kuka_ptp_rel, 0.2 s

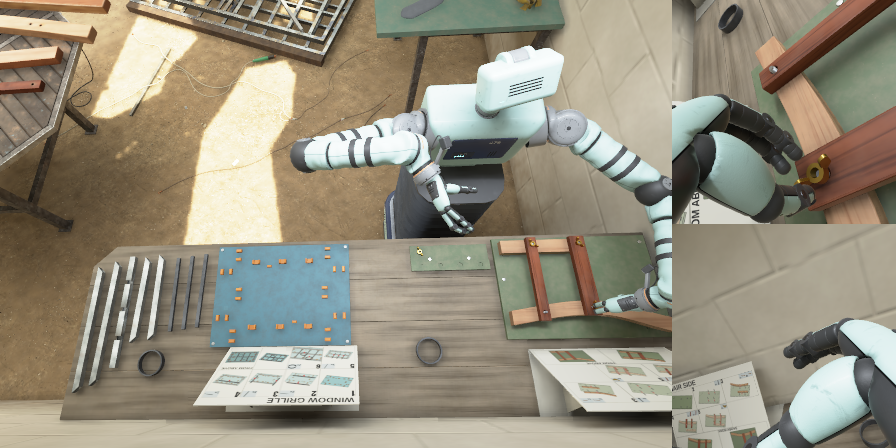R joints 74 90 -16 138 -114 65 -70, 375 -115 1337, 23 91 -35, 97 -25 -1, 81, tips 13 -10 103, 18 89 104, 3 90 105. L joints 61 66 -47 68 135 -93 -37, 548 363 960, -3 13 -99, -26 96 14, 19, tips 12 -23 104, 20 -55 105, 5 -54 105. Torso joints 264. Base. Camera 707 -390 2136, -36 -4 -93, 1 100 -5

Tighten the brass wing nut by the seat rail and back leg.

R: PTP_REL {A1 0.11, A2 -0.15, A3 -0.20, A4 -0.09, A5 -0.14, A6 0.07, A7 -0.05}
L: PTP_REL {A1 -2.38, A2 6.14, A3 -2.18, A4 11.17, A5 -12.96, A6 16.34, A7 24.06}
L: GRIP(19.7)
L: SET_thumb({thumb_x 0.9, thumb_y -0.9, thumb_z 0.0})
